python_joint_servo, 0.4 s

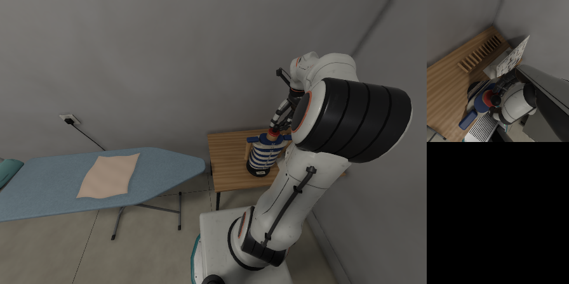R joints 29 10 97 -34 81 32, 510 -251 413, -10 43 -90, 12 -89 -44, 40, tips 21 36 177, 34 97 178, 9 97 178, -14 57 94, -30 56 84. Torso joints 578. Base. Camera 18 145 921, 64 -8 -76, -13 -99 0
arm.servo_j([0.510, 0.171, 1.699, -0.589, 1.410, 0.561])
arm.gripper.move(0.040)
arm.move_thumb(0.021, 0.036, 0.177)
arm.move_index(0.034, 0.097, 0.178)
arm.move_middle(0.009, 0.097, 0.178)
arm.move_ring(-0.014, 0.057, 0.094)
arm.move_little(-0.030, 0.056, 0.084)
torso.move(0.578)
base.move(0.000, 0.000, 0.000)

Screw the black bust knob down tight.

arm.servo_j([0.521, 0.173, 1.697, -0.426, 1.275, -0.173])
arm.move_thumb(0.021, 0.035, 0.177)
